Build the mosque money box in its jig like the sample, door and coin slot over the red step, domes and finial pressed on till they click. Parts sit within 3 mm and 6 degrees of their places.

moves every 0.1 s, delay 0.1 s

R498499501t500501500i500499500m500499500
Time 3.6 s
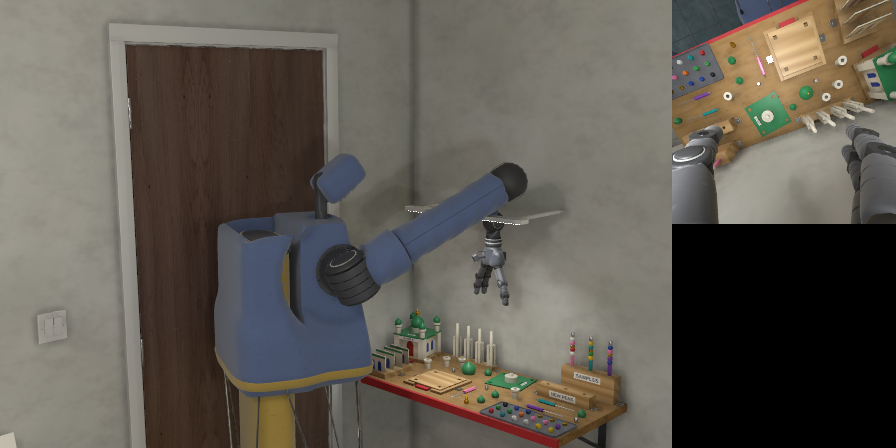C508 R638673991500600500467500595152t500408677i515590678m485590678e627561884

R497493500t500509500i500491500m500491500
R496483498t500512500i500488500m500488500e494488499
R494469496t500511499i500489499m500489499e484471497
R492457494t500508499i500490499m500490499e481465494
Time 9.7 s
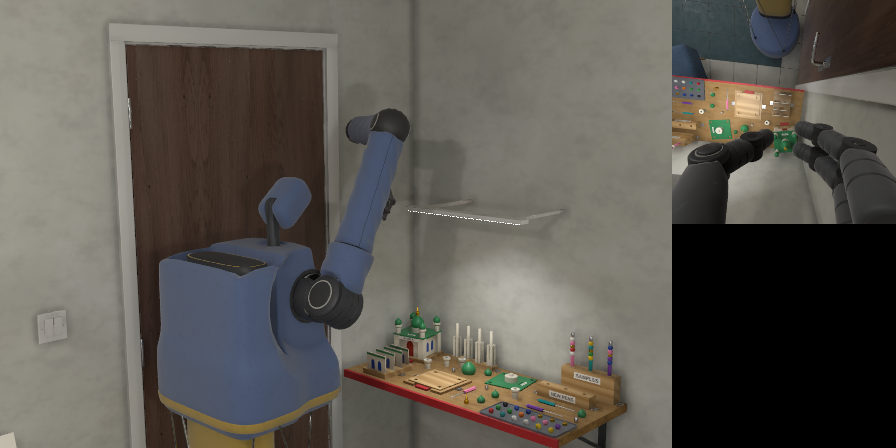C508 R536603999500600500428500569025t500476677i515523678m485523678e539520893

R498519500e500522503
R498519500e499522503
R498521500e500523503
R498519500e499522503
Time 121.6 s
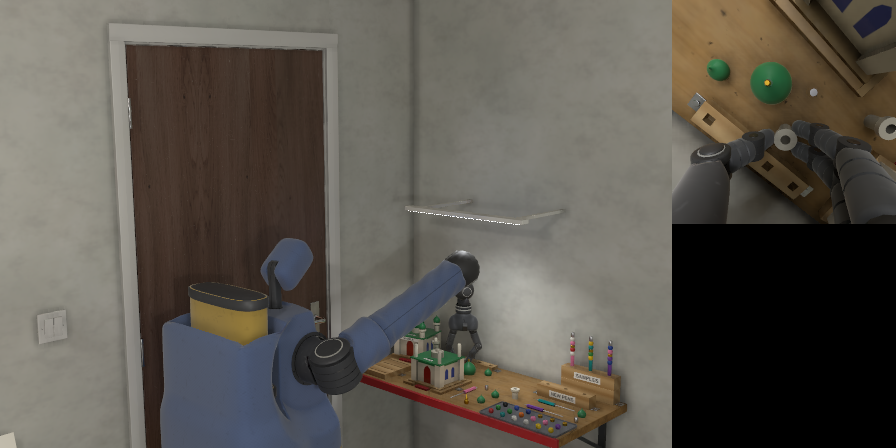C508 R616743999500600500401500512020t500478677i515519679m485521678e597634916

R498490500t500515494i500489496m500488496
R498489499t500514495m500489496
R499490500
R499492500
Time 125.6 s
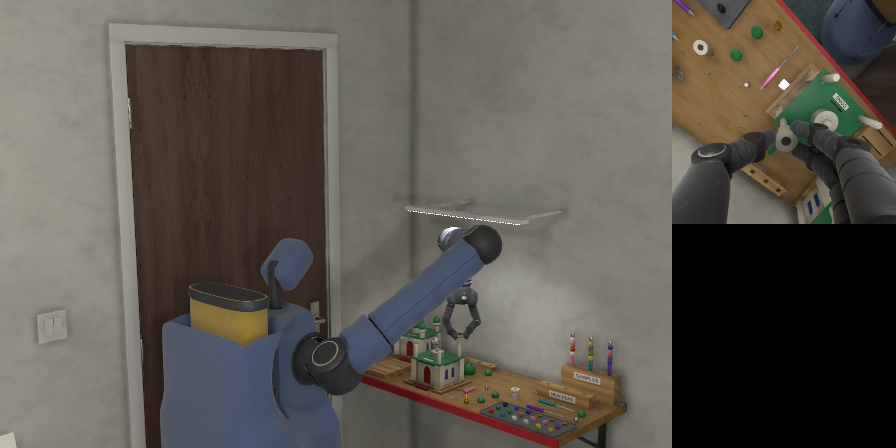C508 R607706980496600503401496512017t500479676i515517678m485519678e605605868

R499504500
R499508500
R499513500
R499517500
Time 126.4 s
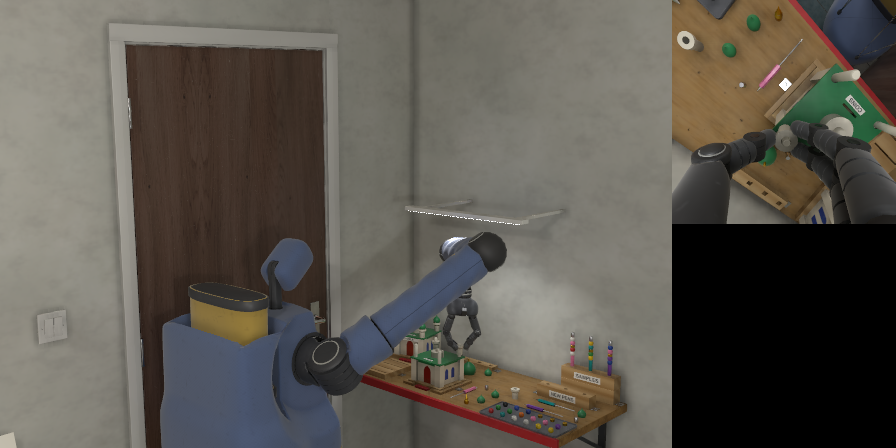C508 R608717980496600503401496512017t500479676i515517678m485519678e609611869

R498502500
Ri500493498m500492497
hold
Rt500507498i500495499m500494498
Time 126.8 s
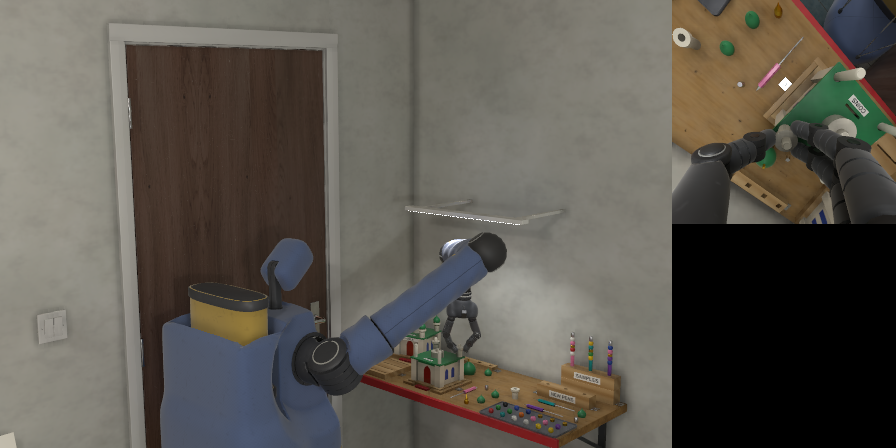C508 R608718980496600503401496512017t500479676i515517678m485519678e609611869

R499498500t500502499i500498499m500498499
R499497500t500499500i500500499m500501500
R498496500t500498499i500502499m500503500
R498495500t500497500i500503500m500504500
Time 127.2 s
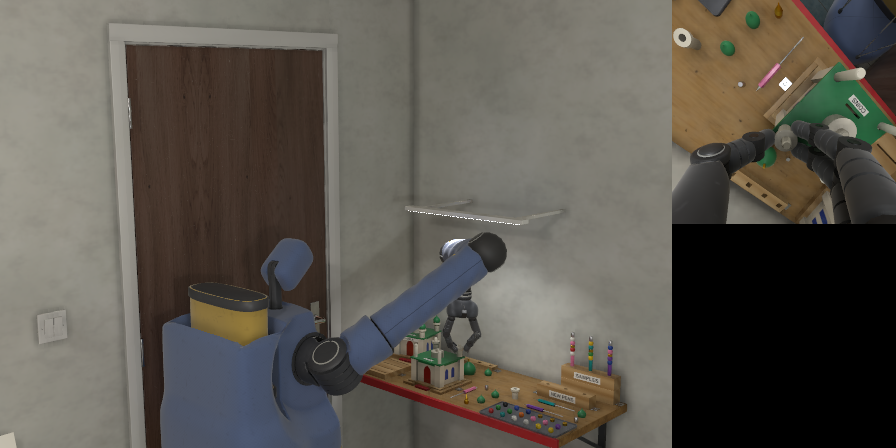C508 R608718980496600503401496512019t500478677i515519678m485520678e609611869

R498493503t500496500i500504500m500504500
R497490508500501499500t500488500i500514500m500512500
R496488519500504499500t500489500m500511500
R496486529500508499500
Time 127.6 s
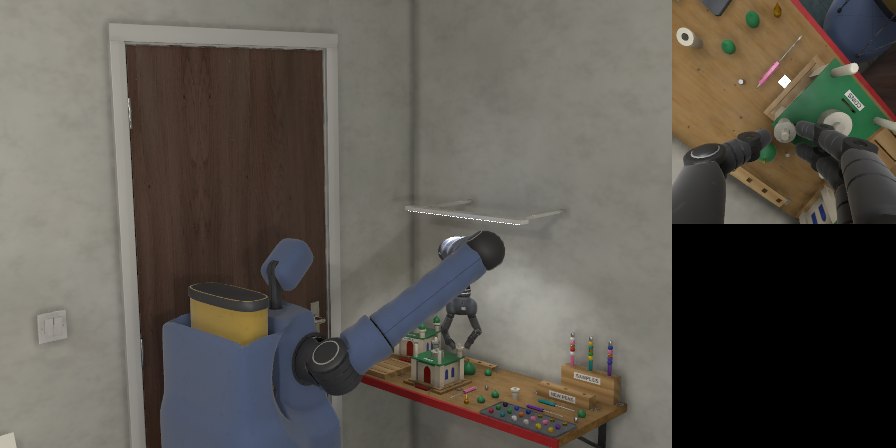C508 R607715982497600503401497513036t500470676i515527678m485528678e608610870

R495485536499513499500
R494484538499516499500e477492540
R489491538499518499500e473490540
R482499536499518498500e478500539
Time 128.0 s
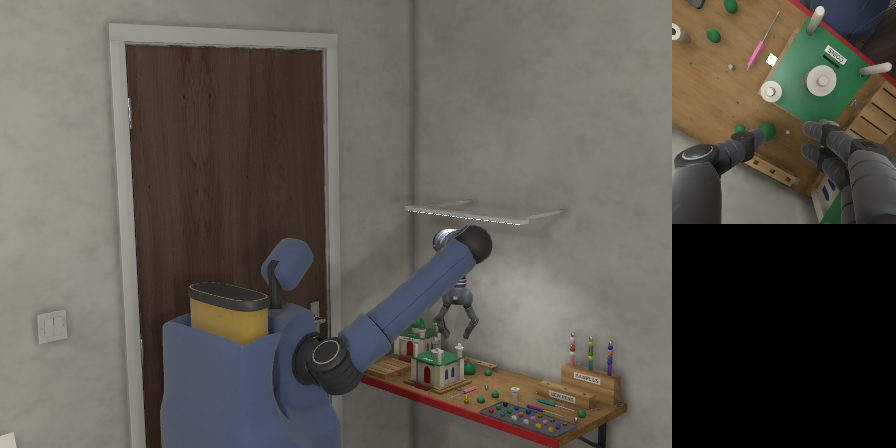C508 R606709998498600502405497533047t500465676i515534678m485534678e601608884

R477512530499516498500e488513535
R476521526500513499500e494518530
R477526522500509499500
R476529520500507500500
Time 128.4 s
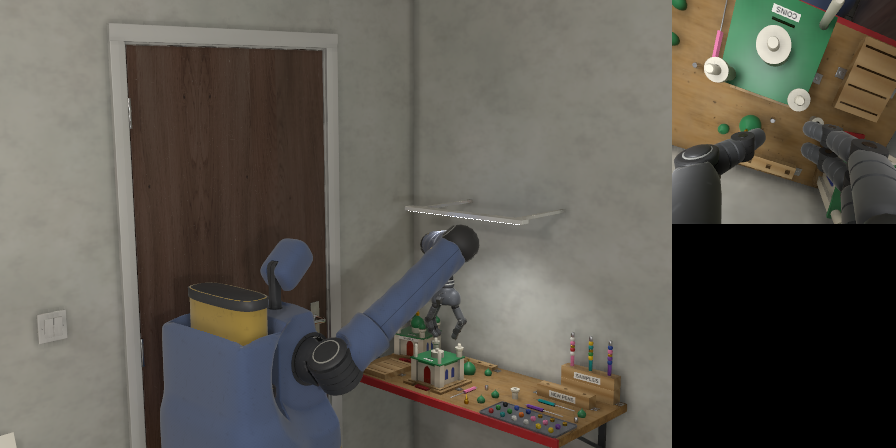C508 R597716999500600500415500553047t500465676i515534678m485534678e594610899

R476532520500505500500
R478535519500504500500
R481532517500503499500
R484526514501502500500
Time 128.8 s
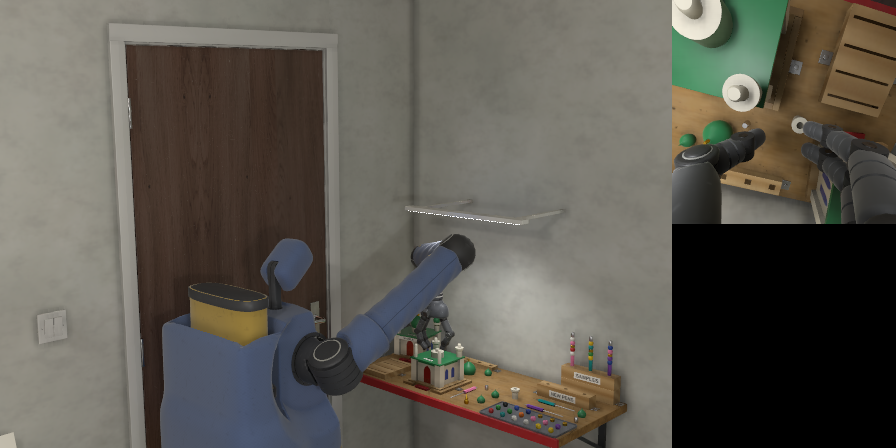C508 R588730999500600499419500559047t500465676i515534678m485534678e593619910

R489518509501501500500e499513512
R494513504
R497506501
R498502500
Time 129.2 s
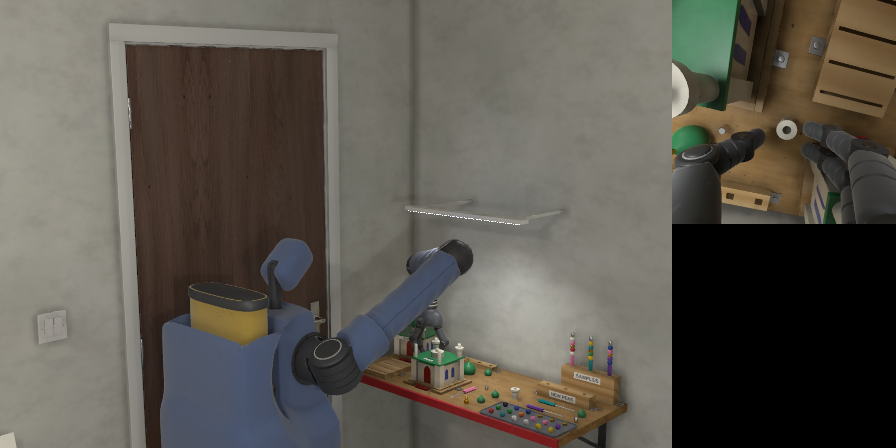C508 R584738999500600500420500560047t500465676i515534678m485534678e592624915

hold
hold
R498500499t500504500i500497500m500496500
R498503498i500496500m500495500
R497506497t500504500
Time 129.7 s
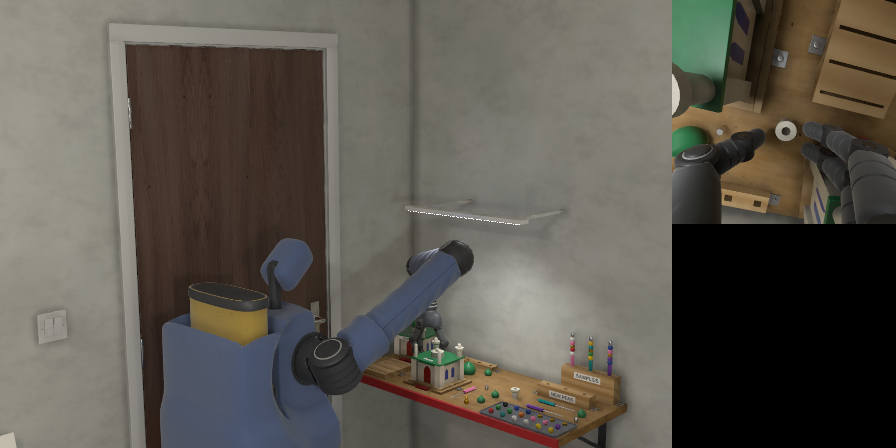C508 R584739999500600500420500560046t500465676i515533678m485534678e593625915

R496507498t500504500i500496500m500495500
R497507499t500504500i500496500m500495500
R498505499t500504500m500495500
Rt500504500i500496500m500495500
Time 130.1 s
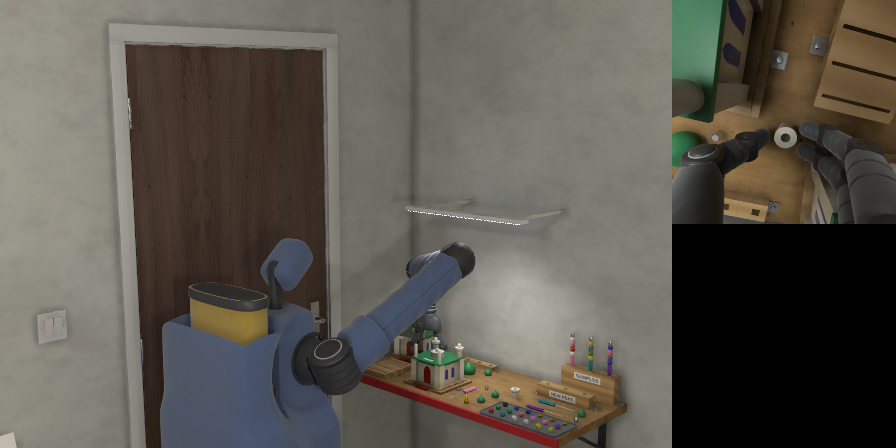C508 R583742999500600500420500560035t500471676i515528678m485527678e594627915

Rt500504500i500496500m500495500
Rt500504500m500495500
Rt500504500i500496500m500495500
Rt500504500m500495500
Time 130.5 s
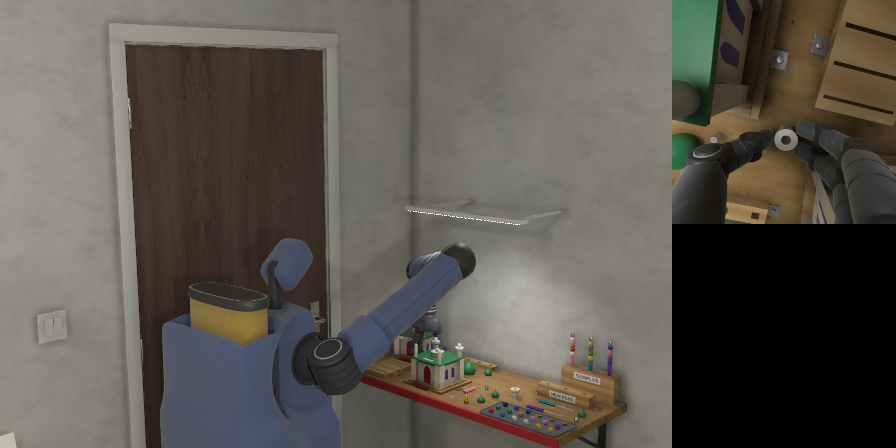C508 R583743999500600500420500560025t500476676i515524677m485522678e594627915

Rt500504500i500496500m500495500
R499497500t500499500i500496500m500501500
R499494500t500501500i500501500m500499499
R499491500t500506498i500498499m500495498
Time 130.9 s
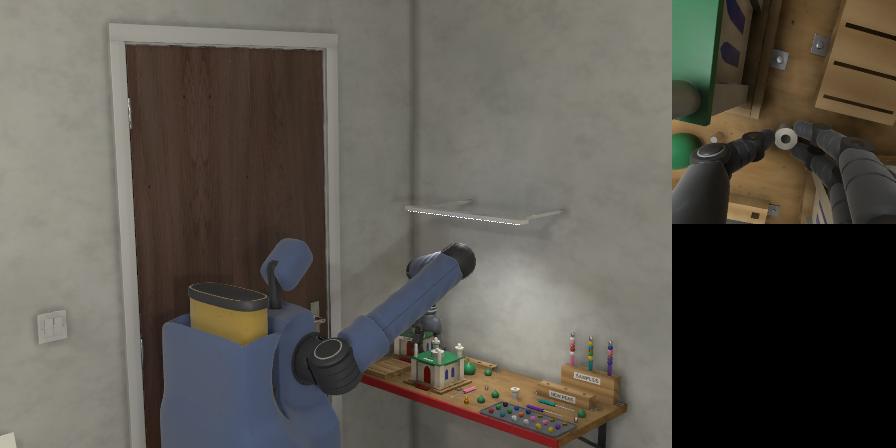C508 R583742999500600500420500560020t500478677i515521678m485519679e594627915

R499489500t500511496i500495498m500491497
R498489500i500493498
R498491500t500509497m500491497
R499495500
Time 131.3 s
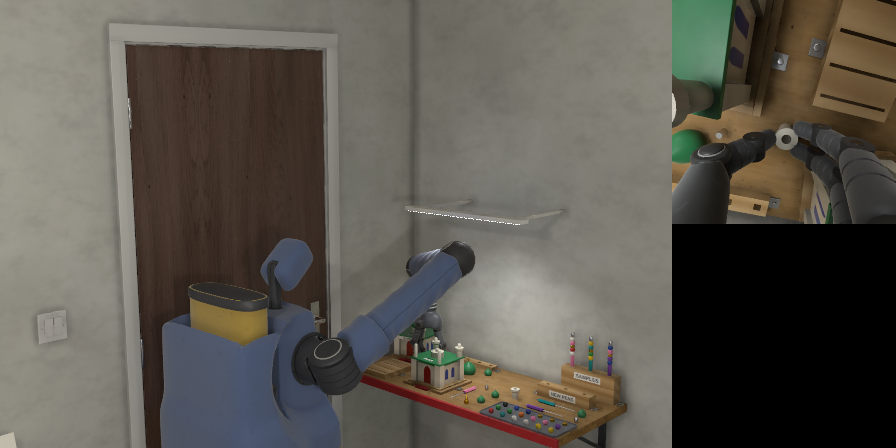C508 R583739999500600500420500560017t500480676i515521677m485518678e593625914

hold
hold
hold
R498492498
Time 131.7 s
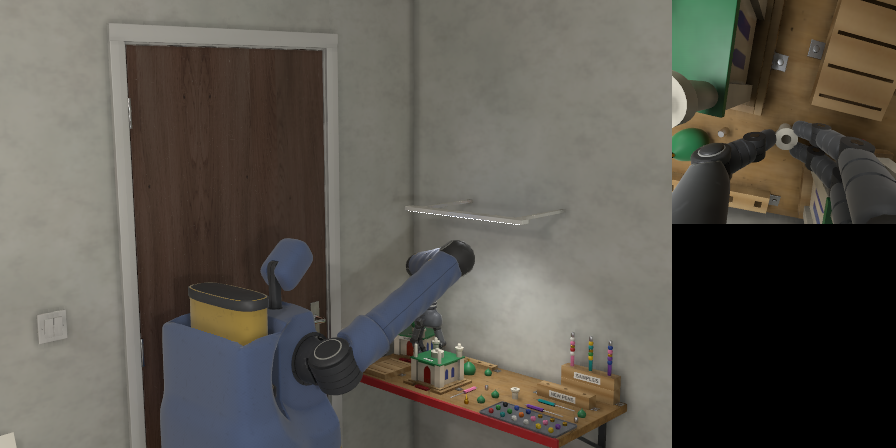C508 R583738999500600500420500560017t500479676i515520677m485518678e593625914

R496485496
R494475491e497485492
R492468486
R490459482e496475483
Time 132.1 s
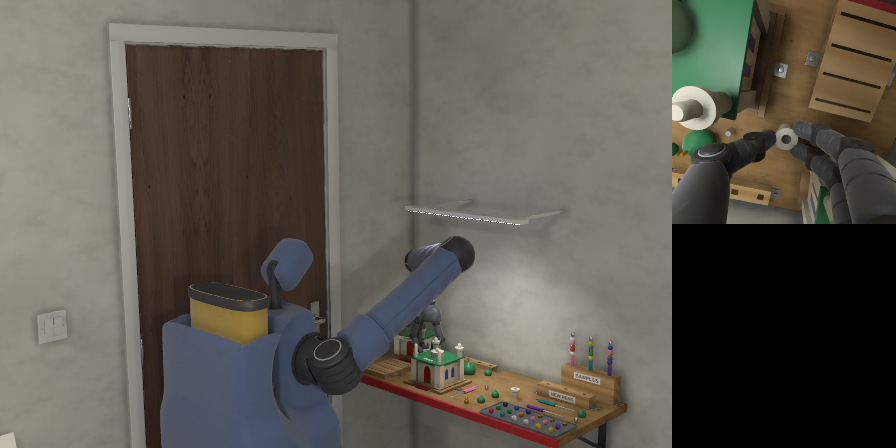C508 R582731999500600500420500560017t500479676i515520677m485518678e593621912

R489456479t500509497i500494498e489465480
R488458477t500511496i500493498m500490497e488465478
R487465475t500512495i500491497m500489496e495475477
R488476470t500513495m500488496e506485473
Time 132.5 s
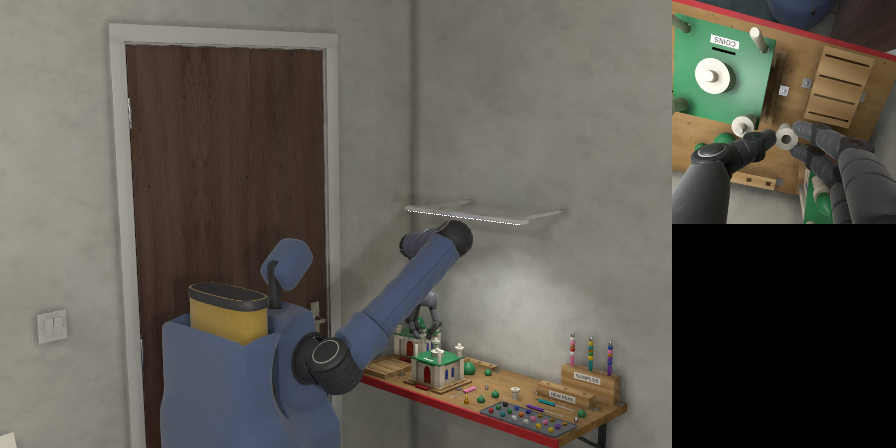C508 R577714999500600501420500560017t500480676i515520677m485518678e589607902

R488484465500501501500e512490469
R488490461i500491497
R488492460501500501500
R488490463
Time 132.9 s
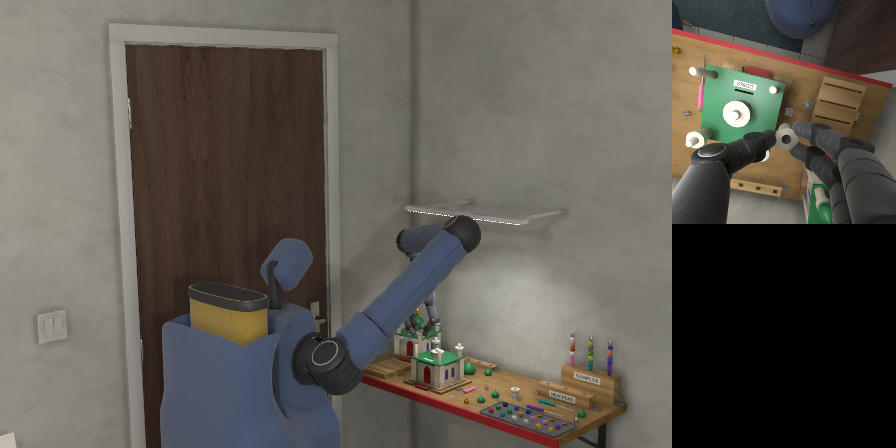C508 R573708994500600502420499560017t500480676i515520677m485518678e593601888

R488489467500500501500
R491494477e506497481
R494499487
R496501495t500510497i500492498m500490497
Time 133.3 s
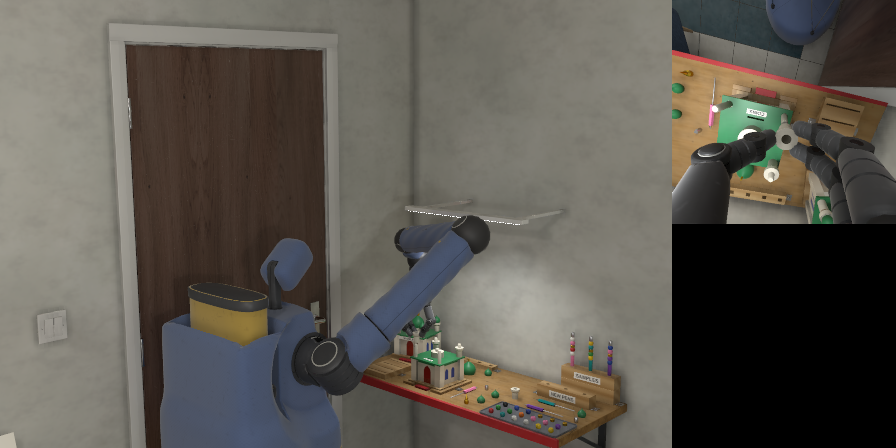C508 R569705982499600503420498560017t500480676i515520677m485518678e598599875

Rt500508497i500494498m500491497
hold
hold
Rm500492497
R498500499
